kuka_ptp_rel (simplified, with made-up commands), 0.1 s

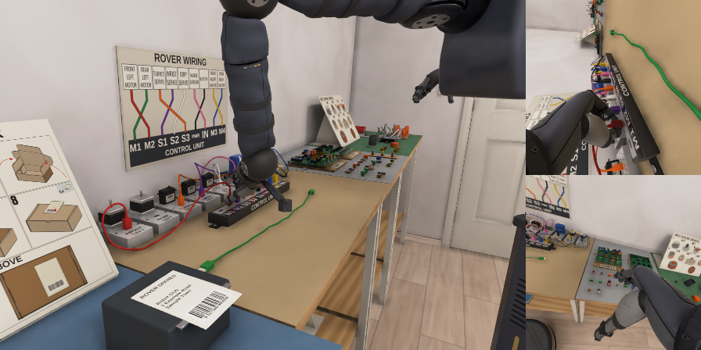R joints 86 82 -90 117 99 -46 14, 465 -276 290, -13 32 -94, 92 39 0, 96, tips 15 -12 123, 21 106 124, 4 106 125, -13 107 122, -28 104 102. L joints 76 86 -148 103 100 44 -76, 366 487 48, 61 43 -67, -64 77 -8, 2, tips 14 -34 124, 16 -58 126, 7 -44 63, -10 -43 56, -22 -42 51. Torso joints 813. Base. Camera -440 760 335, 88 -39 -25, -40 -92 2

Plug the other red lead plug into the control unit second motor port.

R: PTP_REL {A1 0.02, A2 -0.05, A3 0.01, A4 -0.02, A5 -0.03, A6 -0.04, A7 0.06}
L: PTP_REL {A1 -3.86, A2 -0.17, A3 3.72, A4 -0.31, A5 0.26, A6 0.43, A7 0.10}
L: GRIP(0.0)
